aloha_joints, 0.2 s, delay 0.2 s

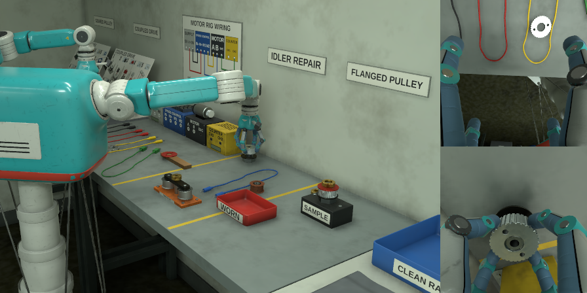R joints 21 98 -33 86 -81 77 109, 359 -635 48, -1 -1 -100, 37 93 -1, 44, tips 0 -28 122, 30 0 123, 0 29 123, -28 0 123. L joints 105 23 -70 81 -76 96 -8, 418 -29 211, 0 0 -100, 0 -100 0, 126, tips 0 73 123, 73 0 123, 0 -73 123, -73 0 123. Torso joints 419. Base. Camera -1425 -765 649, 94 12 -32, 13 -99 1
[1.837, 0.393, -1.216, 1.420, -1.332, 1.674, -0.141, 1.00, 0.000, 0.073, 0.123, 0.073, 0.000, 0.123, 0.000, -0.073, 0.123, -0.073, 0.000, 0.123, 0.366, 1.712, -0.578, 1.495, -1.407, 1.337, 1.898, 0.35, 0.000, -0.028, 0.122, 0.030, 0.000, 0.123, 0.000, 0.029, 0.123, -0.028, 0.000, 0.123, 0.419, 0.000, 0.000, 0.000]

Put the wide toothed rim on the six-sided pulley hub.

[1.837, 0.394, -1.216, 1.421, -1.332, 1.674, -0.141, 1.00, 0.000, 0.073, 0.123, 0.073, 0.000, 0.123, 0.000, -0.073, 0.123, -0.073, 0.000, 0.123, 0.359, 1.699, -0.585, 1.496, -1.419, 1.321, 1.903, 0.23, 0.000, -0.009, 0.114, 0.001, 0.002, 0.110, -0.001, 0.000, 0.109, 0.000, 0.002, 0.109, 0.419, 0.000, 0.000, 0.000]
